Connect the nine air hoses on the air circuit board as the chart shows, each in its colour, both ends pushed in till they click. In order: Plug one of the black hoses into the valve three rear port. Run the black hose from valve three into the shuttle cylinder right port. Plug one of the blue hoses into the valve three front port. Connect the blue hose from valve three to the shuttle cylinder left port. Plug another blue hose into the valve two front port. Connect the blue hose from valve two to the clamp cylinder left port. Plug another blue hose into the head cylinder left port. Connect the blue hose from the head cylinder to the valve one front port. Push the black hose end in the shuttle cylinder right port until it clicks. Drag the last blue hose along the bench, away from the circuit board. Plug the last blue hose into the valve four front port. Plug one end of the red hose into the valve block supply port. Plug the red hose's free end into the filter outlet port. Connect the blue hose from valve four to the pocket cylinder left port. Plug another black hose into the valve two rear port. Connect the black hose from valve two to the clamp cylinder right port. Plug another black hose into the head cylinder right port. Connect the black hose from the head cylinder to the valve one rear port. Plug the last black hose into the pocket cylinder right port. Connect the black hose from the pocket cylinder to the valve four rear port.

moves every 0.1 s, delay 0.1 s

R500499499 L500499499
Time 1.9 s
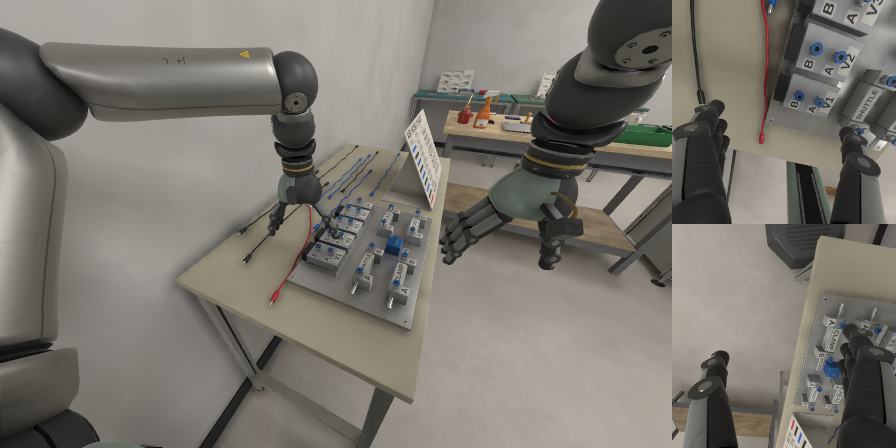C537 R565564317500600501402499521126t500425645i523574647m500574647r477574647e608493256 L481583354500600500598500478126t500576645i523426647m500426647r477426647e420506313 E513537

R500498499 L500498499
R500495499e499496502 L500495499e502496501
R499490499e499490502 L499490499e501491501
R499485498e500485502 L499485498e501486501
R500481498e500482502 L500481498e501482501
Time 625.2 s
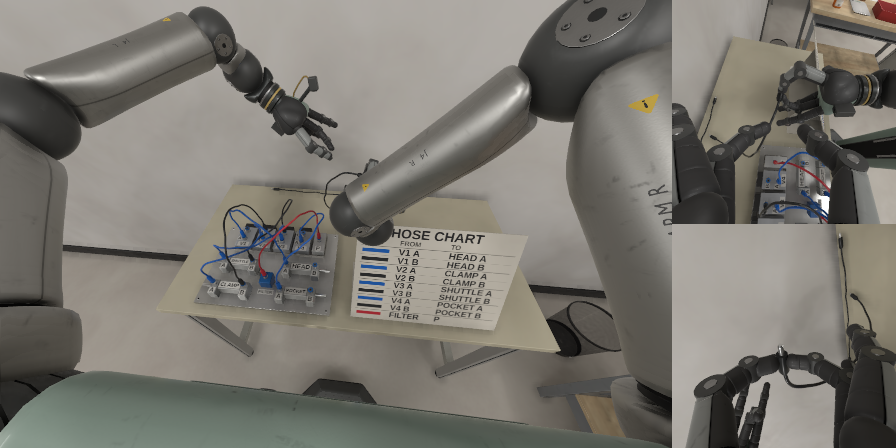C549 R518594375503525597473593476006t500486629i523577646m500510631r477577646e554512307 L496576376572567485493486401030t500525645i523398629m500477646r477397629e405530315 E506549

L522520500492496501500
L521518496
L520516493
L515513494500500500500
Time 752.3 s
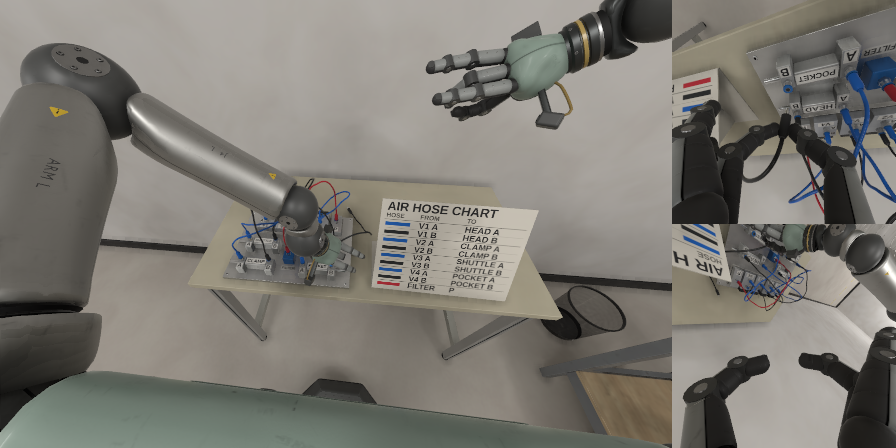C549 R549541354426562528435447446030t500476629i523600631m500523631r477602629e633521266 L497640341520589542410500543007t500513645i523422645m500489646r477413641e425527322 E506549

L500507502
L500502500
L500500499
hold
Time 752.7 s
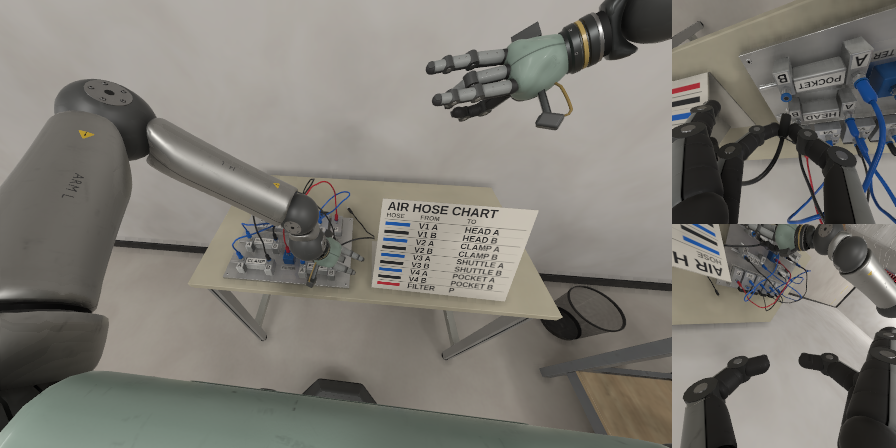C549 R549541354426562528435447446030t500476629i523600631m500523631r477602629e633521266 L497645343520588542409500543007t500513645i523422645m500489646r477413641e424534324 E506549

hold
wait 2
R497499499 L498499499
R495498499
hold
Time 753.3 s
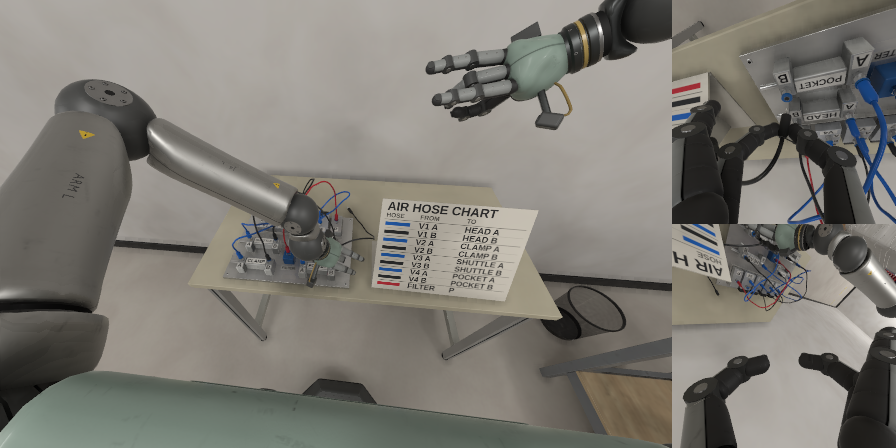C549 R549541355426562527435447446030t500476629i523600631m500523631r477602629e633521266 L497645343520588542410500543007t500513645i523422645m500489646r477413641e424534324 E506549

hold
hold
hold
L499500499501500499500
L498502499501500497500
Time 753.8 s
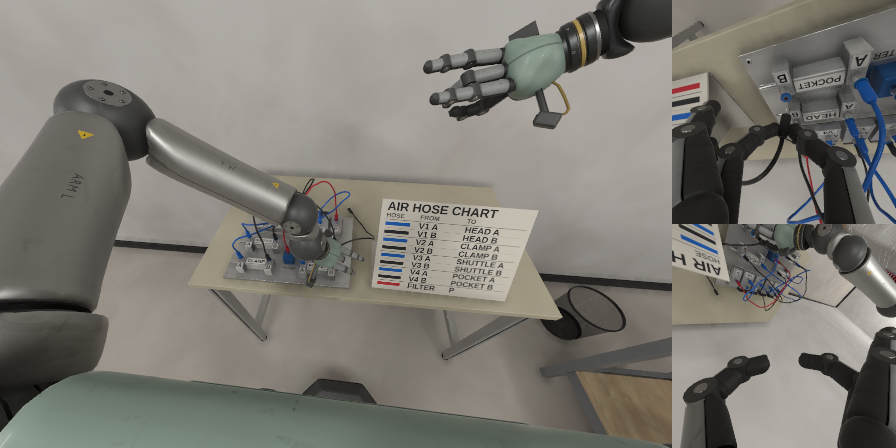C549 R548541355426562527435447446030t500476629i523600631m500523631r477602629e632521266 L497645343520588542409500543007t500513645i523422645m500489646r477413641e424534324 E506549

L497505498501500494500
L497507498501500492500e470522495
L497506499501500493500e472524495
L497504499501500495500e479518495
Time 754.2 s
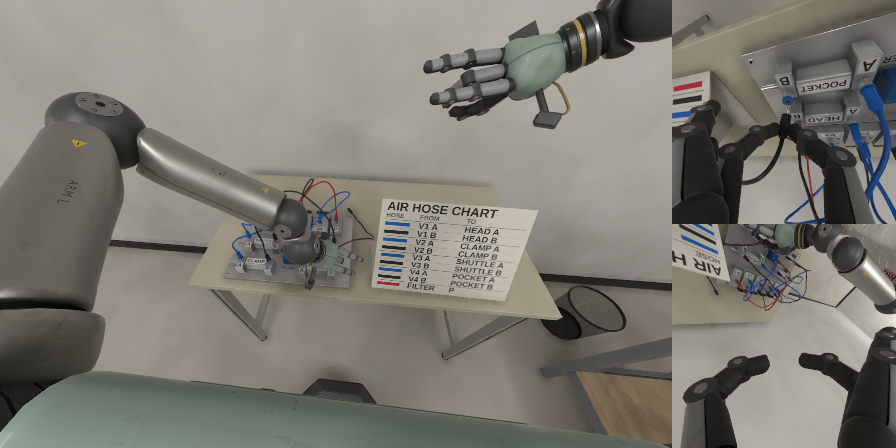C549 R548541355426561527435446446030t500476629i523600631m500523631r477602629e632521266 L497647343525586543410505543007t500513645i523422645m500489646r477413641e416539323 E506549

hold
R500500498
hold
hold
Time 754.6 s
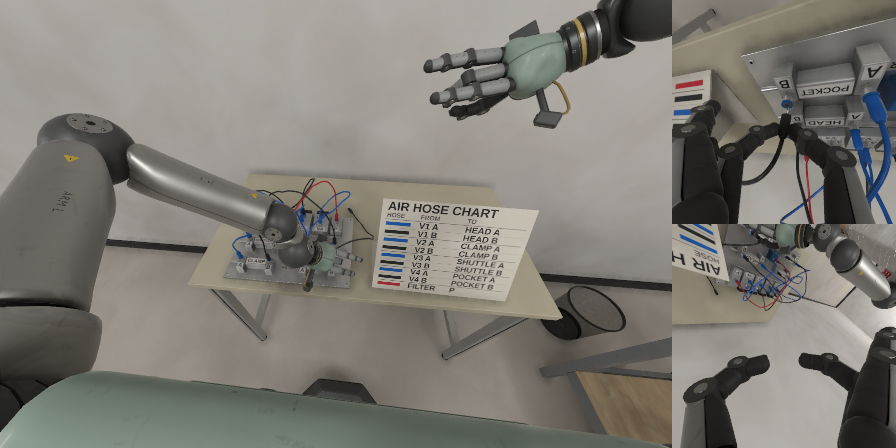C549 R548541355426562527435447446030t500476629i523600631m500523631r477602629e633521266 L497648343530584544410510543007t500513645i523422645m500489646r477413641e412544321 E506549

hold
hold
L499501499
L500502499
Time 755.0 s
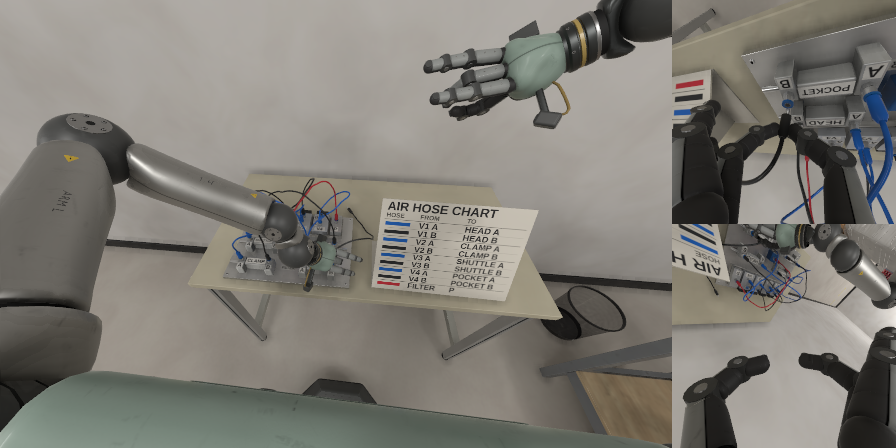C549 R548541355426562527435447446030t500476629i523600631m500523631r477602629e632521266 L497648343530584544410510543007t500513645i523422645m500489646r477413641e411544321 E506549

L500504499
L499504499
L499504498
L499502499
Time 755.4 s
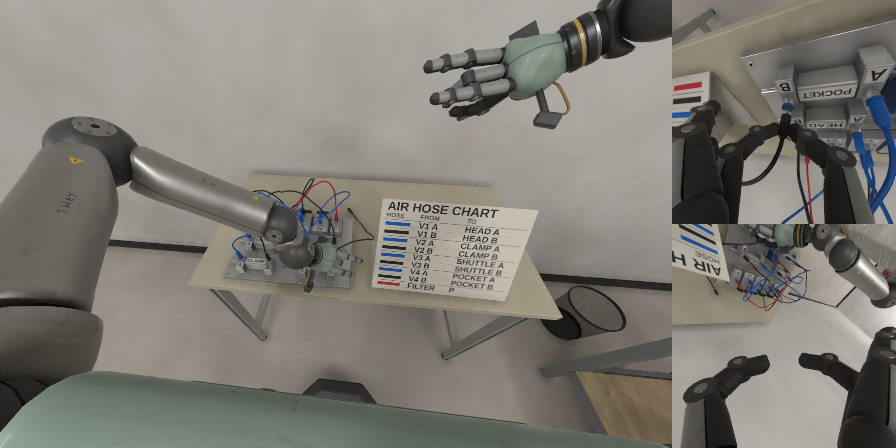C549 R548541355426562527435447446030t500476629i523600631m500523631r477602629e632521266 L497650343530584544410510543007t500513645i523422645m500489646r477413641e412545322 E506549

L499501499
hold
hold
L498500499t500481491m500528483
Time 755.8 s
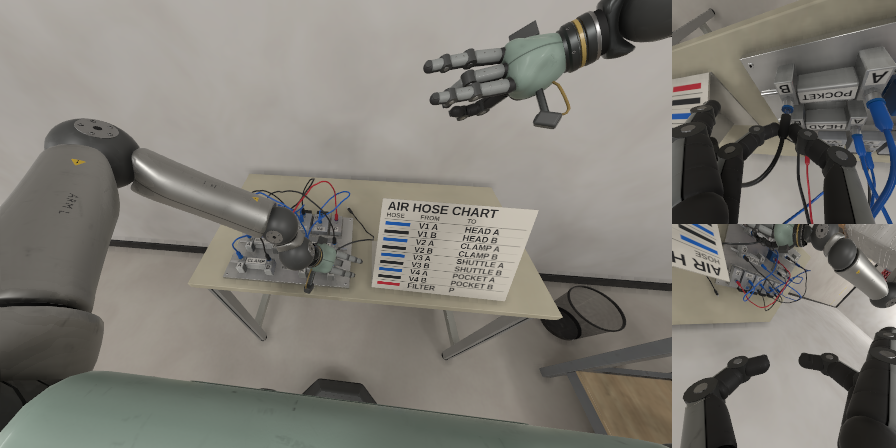C549 R548541355426562528435447446030t500476629i523600631m500523631r477602629e632521266 L497650343530584544410510543006t500513645i523422645m500489646r477413641e412545322 E506549

L498501499t500476488i500499500m500535477
L498503499t500475487m500536476
L498505498
L498507498i500501500
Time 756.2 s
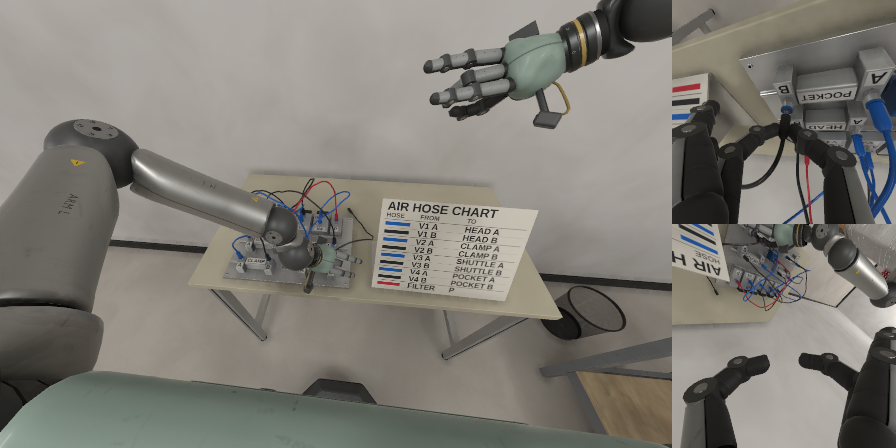C549 R548541355426562527435447446030t500476629i523600631m500523631r477602629e632521266 L496651343530584544410510543006t500513645i523421645m500489645r477413641e411546322 E506549

L498509499t500475486e496513499
L498510499e494517499
L498510498e496515499
L498505498e498508499
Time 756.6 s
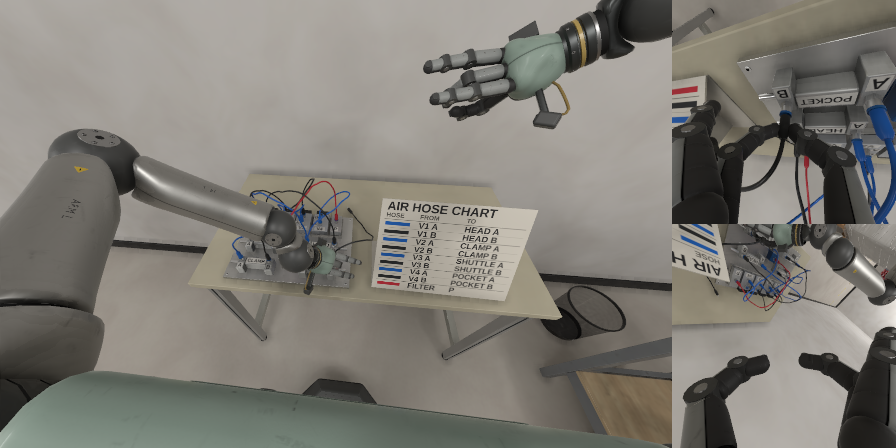C549 R548541355426561528435447446030t500476629i523600631m500523631r477602629e632521267 L496653343530584545410510542006t500512644i523423645m500489645r477413641e410550322 E506549

L498502498
L498500498
L498498498
L498498498
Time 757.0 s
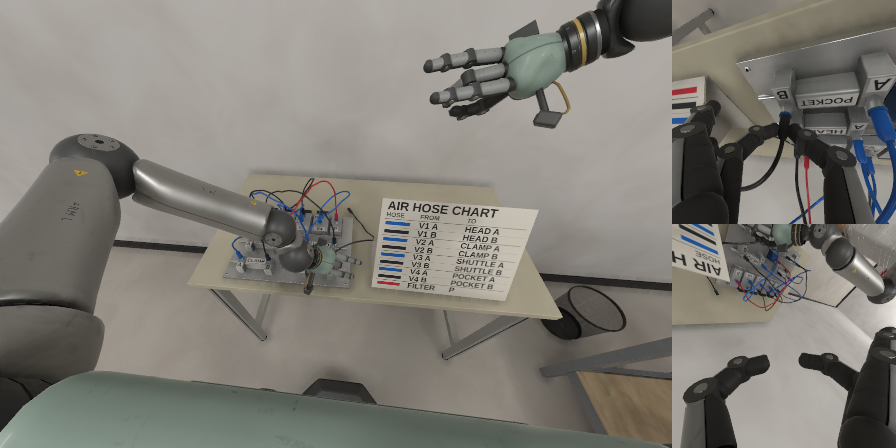C549 R548541355426562527435446446030t500476629i523600631m500523631r477602629e632521267 L496653343530584545410510542006t500512644i523423645m500489645r477413641e409550321 E506549

hold
hold
Lt500487494m500520490r500499499
Lt500499500m500501500r500499500
Lt500501500m500500501
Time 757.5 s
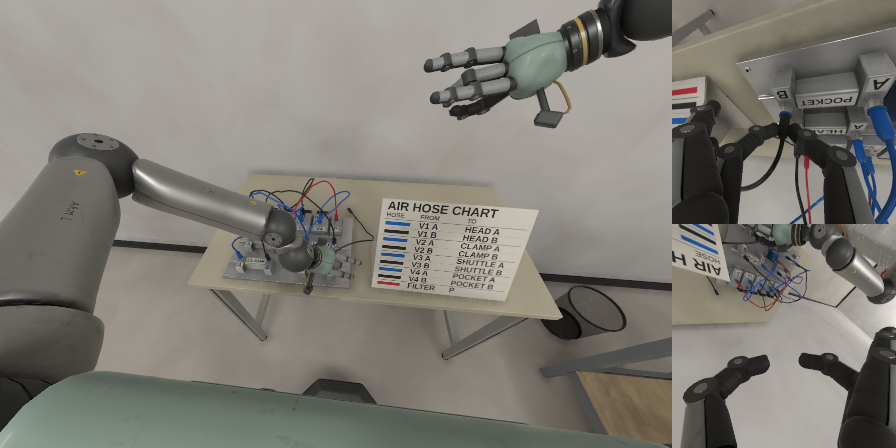C549 R548540354426562527435447446030t500476629i523600631m500523631r477602629e632521266 L496652342530584544410510542006t500512644i523423645m500488645r477414642e409550321 E506549

Lm500500499r500499499
Lt500501499m500501499
Lm500500499
Lt500505499i500498499m500497499r500498499
Lt500507500i500488494m500494500r500492495
